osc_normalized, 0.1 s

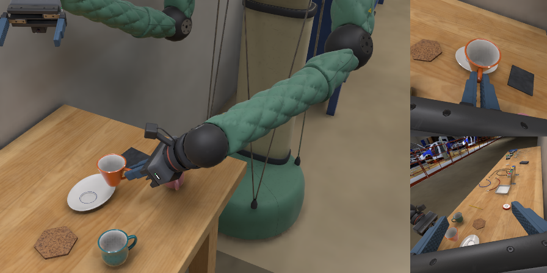R 884 -276 346, 84 48 -26, 50 -87 1, 110. L 929 2 107, 10 -80 -59, -99 -12 0, 8. Camera 1545 451 767, -73 -33 -60, -43 90 3

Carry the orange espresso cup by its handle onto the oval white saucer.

[0.000, 0.000, 0.000, 0.000, 0.000, 0.000, -1.00, 0.040, -0.094, -0.033, 0.000, 0.000, 0.000, 1.00]
